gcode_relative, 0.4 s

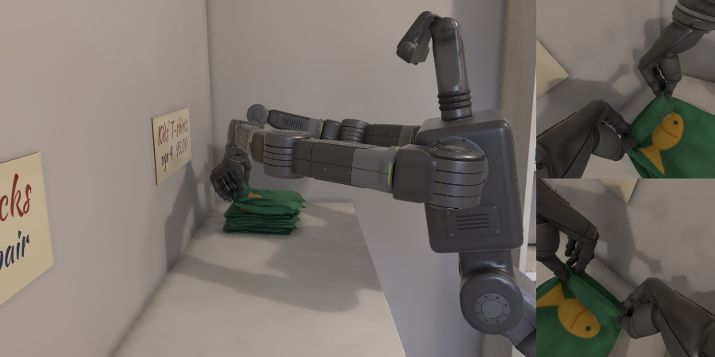R 674 -300 118, -24 1 -97, 91 36 -22, 0, tips 16 36 124, 22 51 126, 2 49 126, -13 47 121, -28 49 109. L 645 -178 118, -14 -30 -94, -97 22 8, 2, tips 17 -33 125, 21 -52 126, 6 -49 126, -12 -47 121, -27 -49 109. Base. Camera 67 1119 459, 34 -92 -21, -94 -34 -3

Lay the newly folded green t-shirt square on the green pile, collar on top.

T1 G91 G1 X13.2 Y2.9 Z-14.8 A-0.3 B0.9 C0.3 S0.0
T2 G91 G1 X13.3 Y2.1 Z-14.2 A-0.4 B1.1 C-0.4 S0.5
